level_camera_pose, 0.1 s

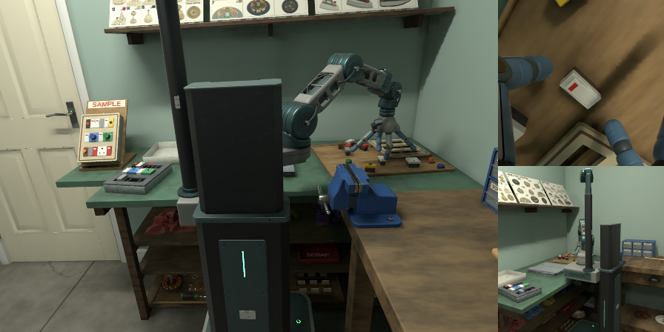R 549 478 1274, 0 100 0, 8 0 100, 80, tips 0 -49 157, 125 0 138, 0 50 158, -124 0 138. Base. Camera 539, -2 37 93, 100 6 0
R637619569500600500508500600080t500500500i500500500m500500500r500500500 B500500500

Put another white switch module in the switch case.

R637623569500600500508500600058t500512500m500488500
